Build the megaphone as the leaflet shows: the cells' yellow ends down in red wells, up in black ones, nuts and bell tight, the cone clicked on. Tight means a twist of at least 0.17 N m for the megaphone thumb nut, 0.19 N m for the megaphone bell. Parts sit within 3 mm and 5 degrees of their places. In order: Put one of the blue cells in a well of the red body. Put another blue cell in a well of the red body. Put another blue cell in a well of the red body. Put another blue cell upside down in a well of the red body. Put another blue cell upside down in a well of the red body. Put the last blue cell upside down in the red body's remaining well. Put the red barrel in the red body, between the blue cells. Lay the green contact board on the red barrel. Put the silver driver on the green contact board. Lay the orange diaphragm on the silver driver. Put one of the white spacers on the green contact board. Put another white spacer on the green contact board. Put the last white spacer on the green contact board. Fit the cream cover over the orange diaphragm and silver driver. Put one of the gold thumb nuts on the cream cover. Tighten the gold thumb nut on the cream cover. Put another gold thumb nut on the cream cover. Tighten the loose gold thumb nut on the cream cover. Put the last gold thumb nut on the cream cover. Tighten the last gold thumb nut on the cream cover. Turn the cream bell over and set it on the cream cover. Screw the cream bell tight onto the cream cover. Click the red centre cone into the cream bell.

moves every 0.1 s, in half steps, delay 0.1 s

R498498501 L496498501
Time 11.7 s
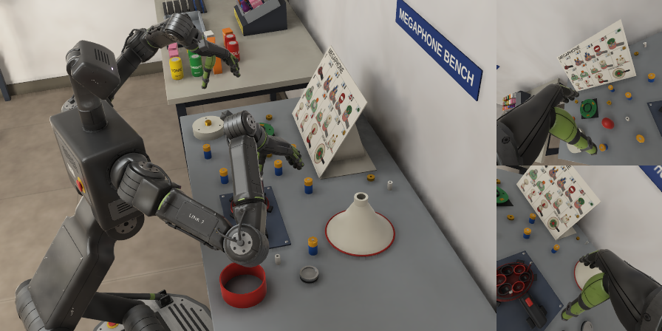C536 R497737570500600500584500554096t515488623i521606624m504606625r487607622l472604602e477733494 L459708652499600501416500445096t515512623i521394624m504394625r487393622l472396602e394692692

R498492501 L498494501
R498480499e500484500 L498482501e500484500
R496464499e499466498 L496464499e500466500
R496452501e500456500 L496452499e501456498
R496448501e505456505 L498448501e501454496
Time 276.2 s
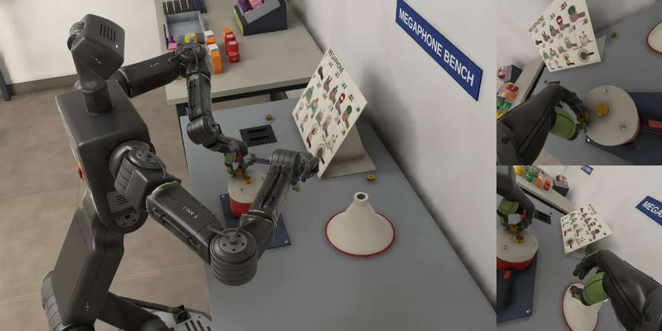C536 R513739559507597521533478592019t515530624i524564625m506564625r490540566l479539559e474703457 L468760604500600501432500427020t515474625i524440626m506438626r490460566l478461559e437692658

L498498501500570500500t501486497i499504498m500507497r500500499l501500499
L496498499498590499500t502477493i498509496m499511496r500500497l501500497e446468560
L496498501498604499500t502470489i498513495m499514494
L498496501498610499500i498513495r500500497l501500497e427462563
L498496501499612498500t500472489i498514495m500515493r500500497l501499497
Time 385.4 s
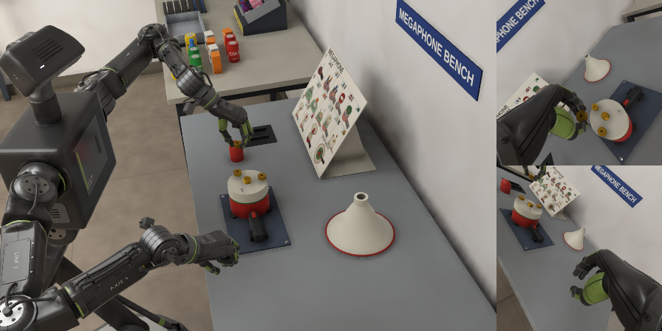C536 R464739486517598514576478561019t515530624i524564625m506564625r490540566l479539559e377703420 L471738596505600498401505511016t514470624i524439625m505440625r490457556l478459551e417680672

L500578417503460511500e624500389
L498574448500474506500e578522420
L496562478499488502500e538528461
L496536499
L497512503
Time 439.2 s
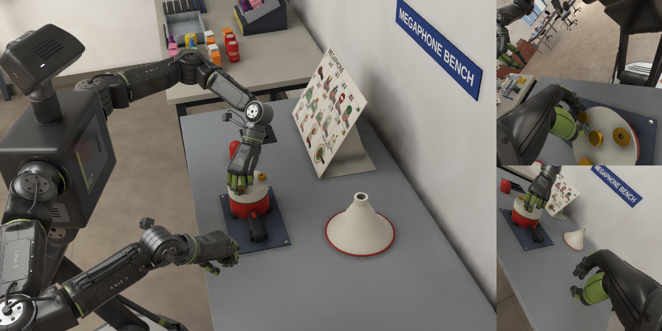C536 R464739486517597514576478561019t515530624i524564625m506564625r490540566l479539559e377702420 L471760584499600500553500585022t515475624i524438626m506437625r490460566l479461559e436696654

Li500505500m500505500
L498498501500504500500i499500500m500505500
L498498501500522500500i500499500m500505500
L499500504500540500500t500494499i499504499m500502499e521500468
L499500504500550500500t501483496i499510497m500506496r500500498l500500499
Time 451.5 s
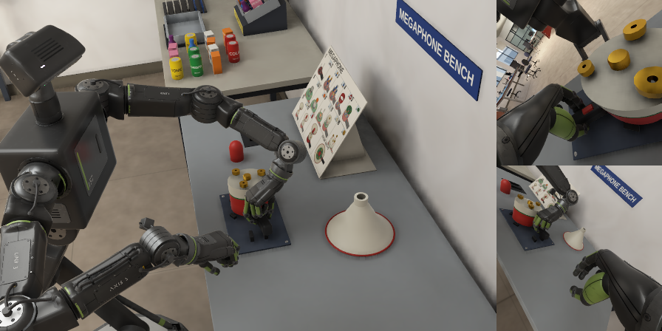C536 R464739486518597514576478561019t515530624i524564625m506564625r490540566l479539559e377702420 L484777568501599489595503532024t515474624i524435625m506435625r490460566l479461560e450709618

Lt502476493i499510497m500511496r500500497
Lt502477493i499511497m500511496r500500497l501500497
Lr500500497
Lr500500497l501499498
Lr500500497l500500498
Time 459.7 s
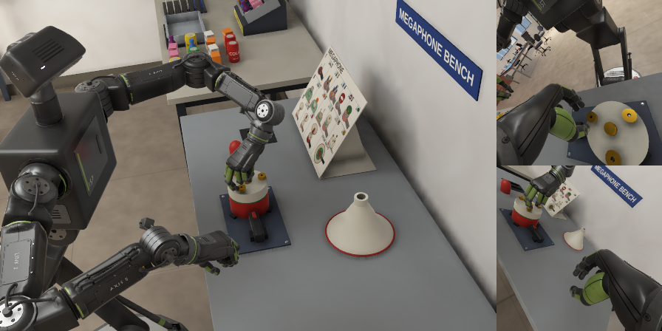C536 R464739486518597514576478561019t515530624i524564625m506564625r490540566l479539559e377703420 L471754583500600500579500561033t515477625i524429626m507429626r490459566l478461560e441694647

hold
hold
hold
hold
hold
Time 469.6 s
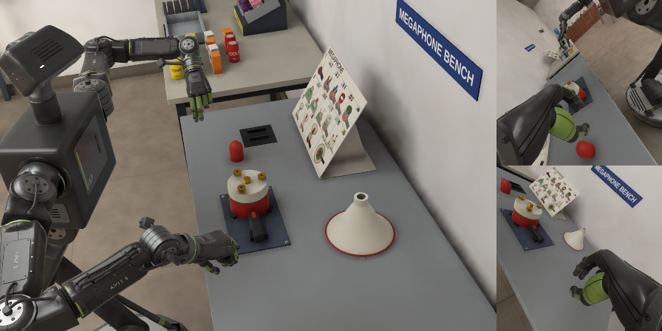C536 R464738487518597514576478561019t515530624i524564625m506564625r490540566l479539559e377703420 L435740659506598480475521594032t515477624i524429626m506430625r490460566l478461559e356694685

L490494520e474500495
L496498505500496500500e492500498
Le498500499
hold
B501500501
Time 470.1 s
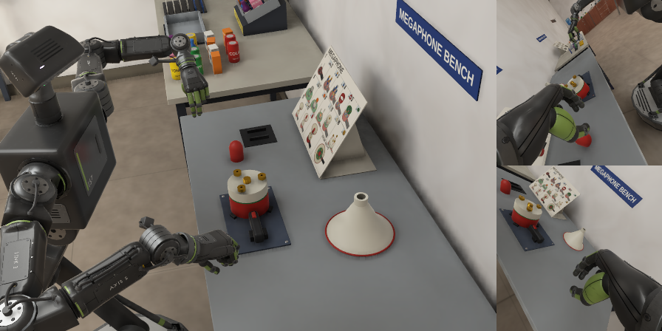C536 R464738487518597514576478561019t515530624i524564625m506564625r490540566l479539559e377703420 L433740662507598479468522592032t515477624i524429626m506430625r490460566l478461559e353694684

B507501507
B519503517
B532505529
B542507539
B549509546
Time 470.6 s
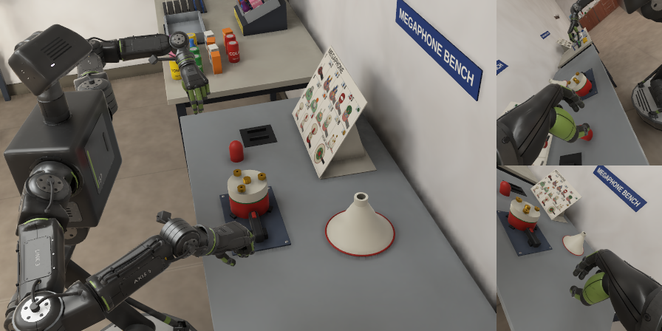C536 R481738496517597515571477567019t515530624i524563625m506564625r490540566l479539559e401703424 L436739668509598480461522590032t515477624i524429626m506430625r490460566l478461559e356694684

B553510549
B552509548
L493498502500500500500 B547508544
B539507537
B529505527
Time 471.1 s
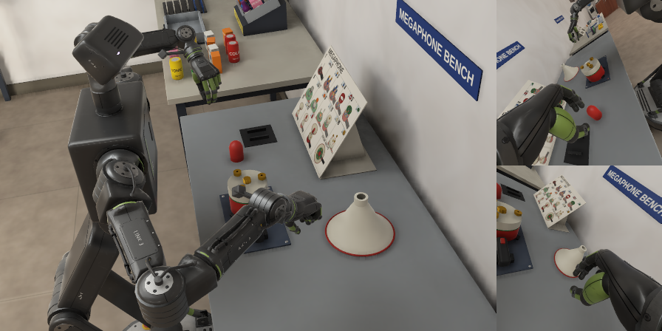C536 R517739522513598518559478578019t515530624i524564625m506564625r490540566l479539559e448703436 L443740684511598482446521582032t515477624i524429626m506430625r490460566l478461559e359694685

L495496496 B515502515
hold
hold
hold
hold
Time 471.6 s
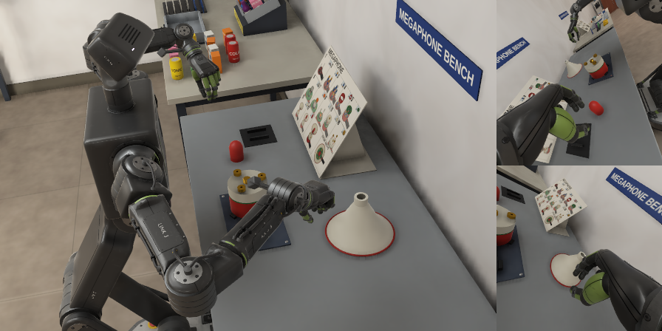C536 R519738525514597518557477579019t515530624i524563625m506564625r490540566l479539559e455703438 L442739685512598482444521580032t515477624i524429626m506430625r490460566l478461559e359694685

hold
hold
hold
hold
hold
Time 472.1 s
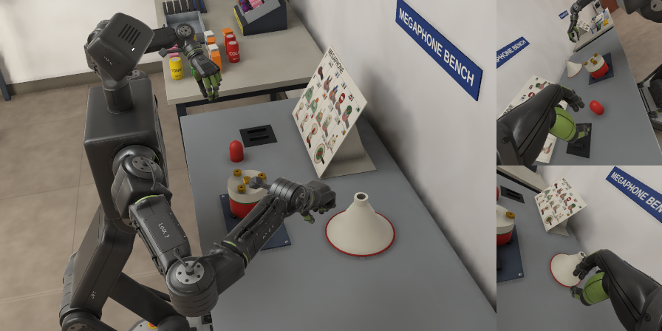C536 R521739526513598518557478579019t515530624i524564625m506564625r490540566l479539559e455703438 L443740686512598482444521580032t515477624i524429626m506430625r490460566l478461559e360694685

R521498520496490501500t500487501i500513501m500512500
R548500544493480502500t500481501i500519501m500519500
R571502567490470506500t500484500i500516500m500516500
R582502578486464505500
R587504586484462504500
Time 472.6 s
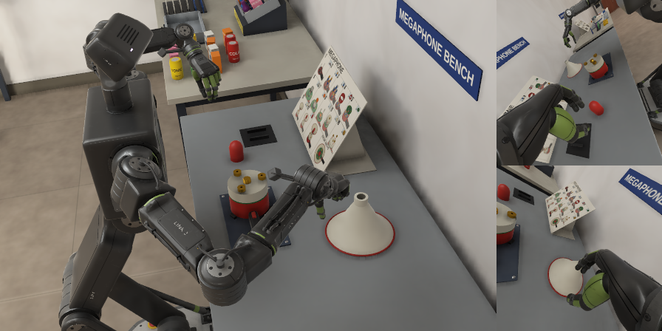C536 R534739539507599513539486591055t515512625i524582625m506582626r490540566l479539559e475710454 L443740686512598482444521580032t515477624i524429626m506430625r490460566l478461559e360694685

R585506585484462504500
R576512579487464503500
R568520570489470501500
R548532546491480502500
R523544521496490501500
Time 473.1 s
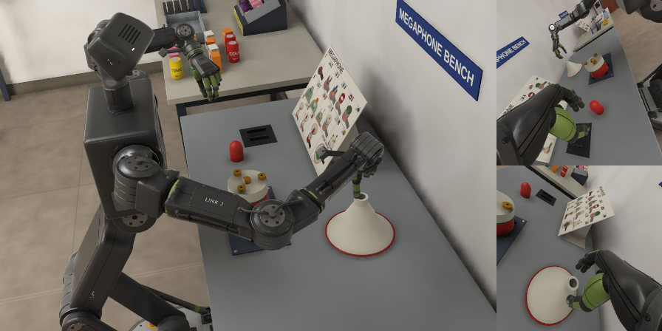C536 R553744559500600502511498599057t515511624i524582625m506583626r490540566l479539559e495709489 L443740686512598482444521580032t515477624i524429626m506430625r490460566l478461559e360694685

R508536502499496498500
hold
R501500496
hold
hold
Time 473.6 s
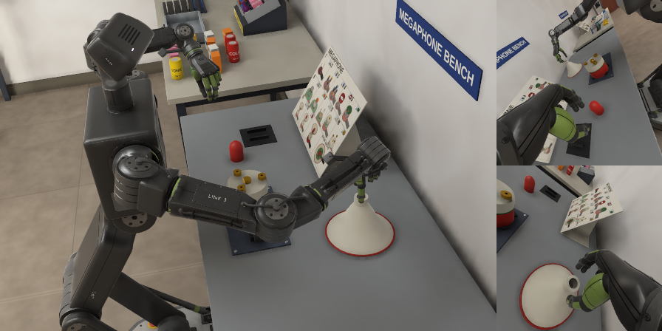C536 R555749559501600501509499600057t515511624i524582625m506583626r490540566l479539559e495711491 L443740686512598482444521580032t515477624i524429626m506430625r490460566l478461559e360694685

hold
hold
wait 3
R497496497
Re501492496
hold
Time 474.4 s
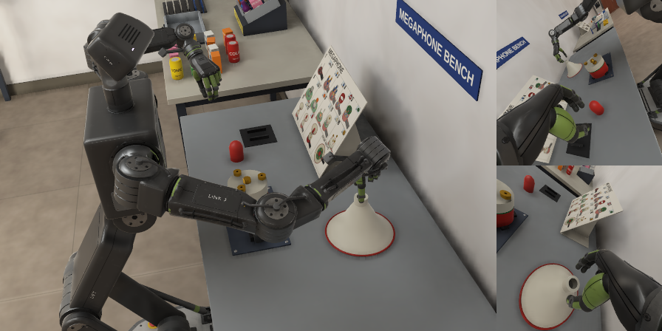C536 R554749559501600501509499600057t515511624i524582625m506583626r490540566l479539559e495710491 L443740686512598482444521580032t515477624i524429626m506430625r490460566l478461559e360694685

hold
hold
R501516498t500503500i500498500m500497500
R504534501502500501500t500506500i500495500m500495500
R502540501i500495500m500495500
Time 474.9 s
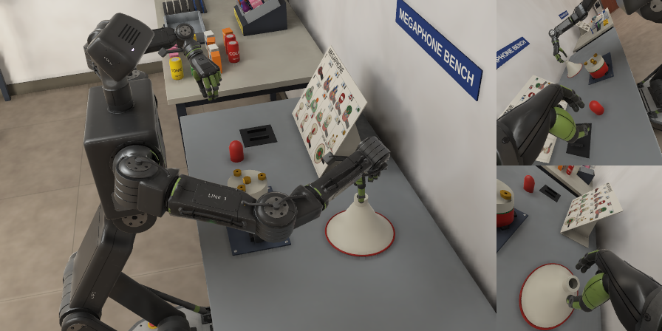C536 R555752559501600501509499600054t515512624i524581625m506581626r490540566l479539559e495711492 L443740686512598482444521580032t515477624i524429626m506430625r490460566l478461559e360695685

R500532500t500504500i500495500m500495500
R499518498t500504500i500495500m500494500
R499504498t500504500i500495500m500494500
Rt500504500i500495500m500494500
Rt500504500i500495500m500494500
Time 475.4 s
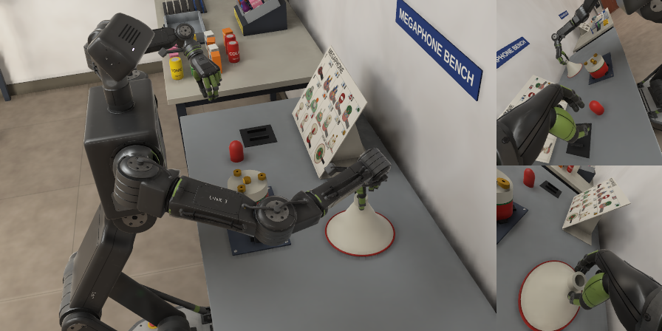C536 R555758560501600502509498600038t515520624i524573625m506572626r490540566l479539559e494714492 L443740686512598482444521580032t515477624i524429626m506430625r490460566l478461559e360695685

Rt500504500i500495500m500494500
Rt500501500i500495500m500500499
Rt500499500i500495500m500501499
Rt500511498i499496499m500493498r500500499
Rt501521495i499492498m499489497r500500497l501500497
Rt501515497i499495498m500492498
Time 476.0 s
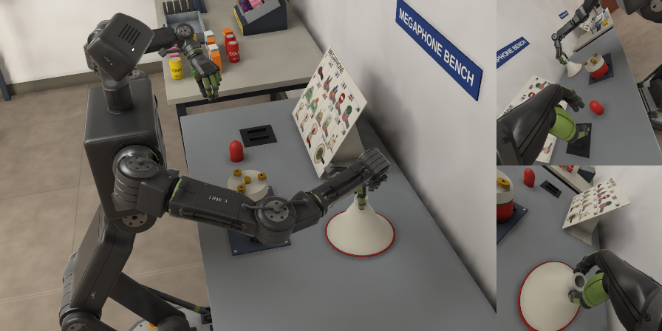C536 R555757560501600502509498600031t515521624i524568626m506568625r490540566l479539559e494714492 L443740686512598482444521580032t515477624i524429626m506430625r490460566l478461559e360695685

Rt501517496i499494498m500492497r500500497
Rt501519495i499492498m500490497r500500497l501500498
Rt502521495i499491498r500500497l501501498
Rr500500497l500500498
Rr500500497l500500498
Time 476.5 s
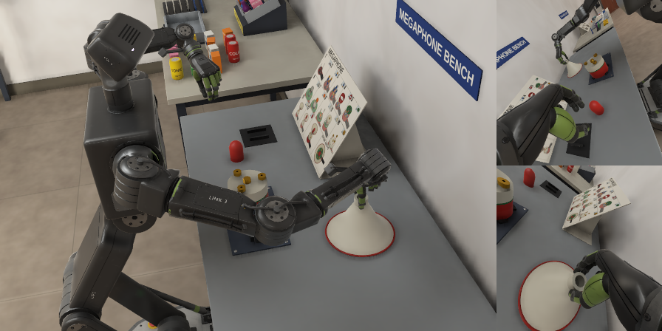C536 R555758560501600502509498600030t515523624i524567625m507568625r490540561l479540555e494714492 L443740686512598482444521580032t515477624i524429626m506430625r490460566l478461559e360695685

Rm499489496l500500498
hold
Rr500501498l500501499
hold
R499492498
R499466498r499501499l500501499
R499436498
